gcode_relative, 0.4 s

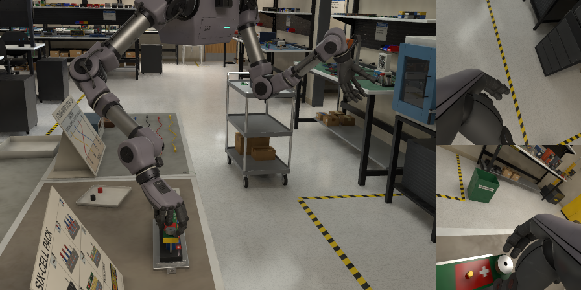R 306 -541 105, -1 0 -100, 100 -1 -1, 41, tips 15 19 124, 23 75 125, 5 75 125, -12 41 60, -27 39 54. L 526 349 388, 81 -4 -58, 45 -61 66, 96, tips 15 12 123, 26 -105 124, 5 -106 125, -16 -106 122, -40 -102 103. Base. Camera 1031 -1406 672, -53 80 -29, 83 56 2

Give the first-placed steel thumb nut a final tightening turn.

T1 G91 G1 X0.2 Y-0.2 Z6.4 A0.0 B0.0 C0.0 S40.6
T1 M100 (thumb) 0.0 0.8 1.1
T1 M100 (index) -0.5 -3.2 1.0
T1 M100 (middle) 0.0 -1.3 0.0
T1 M100 (ring) 0.2 -1.0 4.3
T1 M100 (little) 0.3 -0.9 4.0
